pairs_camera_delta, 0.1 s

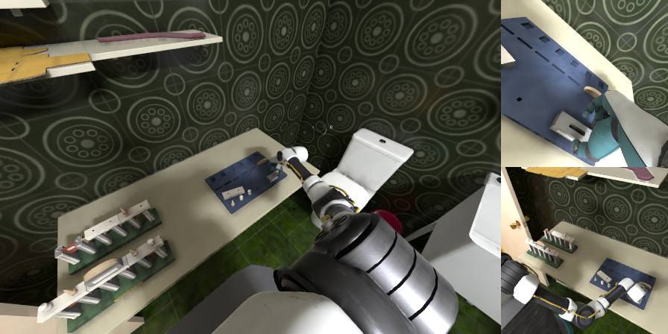R 137 28 944, 0 69 72, -62 -56 54, 28, tips 15 17 124, 15 76 125, 7 44 74, -10 40 66, -21 39 60. Base. Head -38 46. Camera 764, 0 -69 -72

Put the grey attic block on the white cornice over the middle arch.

position x=+0 y=+2 z=+3 rotation rx=+0.1 ry=+0.2 rz=+0.0 grip=+1 thumb thumb_x=+0 thumb_y=+0 thumb_z=+0 index index_x=+0 index_y=+0 index_z=+0 middle middle_x=+0 middle_y=+0 middle_z=-1 ring ring_x=+0 ring_y=+0 ring_z=-1 little little_x=+0 little_y=+0 little_z=+0 | base forward=+0 left=+0 turn_left=+0.0
